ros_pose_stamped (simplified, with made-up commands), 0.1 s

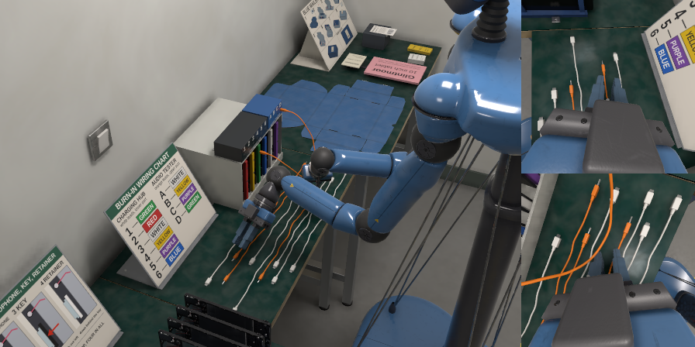R 491 -133 37, 28 -46 -84, -86 -51 0, 20. L 565 286 91, 23 73 -64, 95 -31 0, 17. Base. Camera -48 1467 1395, 33 -71 -62, -91 -41 -1
right_pose: {position: {x: 0.4909, y: -0.1335, z: 0.0366}, orientation: {x: 0.834, y: -0.474, z: 0.244, w: 0.139}}
right_gripper: {position: 0.0200}
left_pose: {position: {x: 0.5649, y: 0.2860, z: 0.0912}, orientation: {x: -0.734, y: -0.532, z: -0.340, w: 0.249}}
left_gripper: {position: 0.0170}
base: {forward: 0.0000, left: 0.0000, turn_left: 0.000}

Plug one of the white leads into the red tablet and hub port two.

right_pose: {position: {x: 0.5309, y: -0.1332, z: 0.0335}, orientation: {x: 0.822, y: -0.502, z: 0.229, w: 0.139}}
left_pose: {position: {x: 0.5896, y: 0.3260, z: 0.0838}, orientation: {x: -0.698, y: -0.579, z: -0.323, w: 0.271}}
base: {forward: -0.0001, left: 0.0000, turn_left: 0.000}
